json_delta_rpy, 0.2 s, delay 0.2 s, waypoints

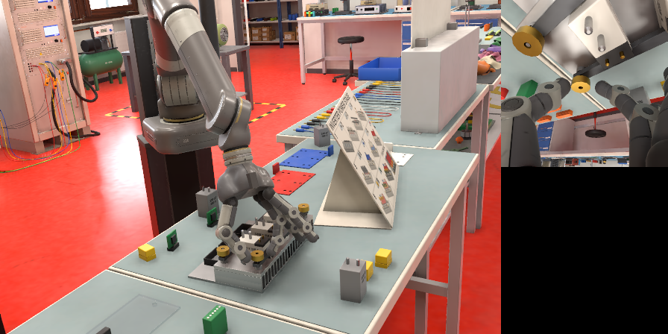R 748 -76 86, 40 -2 -92, 3 100 -1, 33, tips 0 -32 175, 30 109 169, 0 25 178, -30 108 170. Base. Camera 1642 -448 606, -87 36 -34, 41 91 -8

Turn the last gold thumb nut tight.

{"arm": {"position": {"x": 2.5, "y": -3.7, "z": -4.0}, "rotation": {"roll": 0.7, "pitch": 15.3, "yaw": -0.3}, "grip": 0.20, "thumb": {"thumb_x": 0.0, "thumb_y": 4.8, "thumb_z": 0.5}, "index": {"index_x": 0.0, "index_y": 15.6, "index_z": -12.3}, "middle": {"middle_x": 0.0, "middle_y": -0.4, "middle_z": 0.1}, "ring": {"ring_x": 0.0, "ring_y": 16.0, "ring_z": -12.1}}}
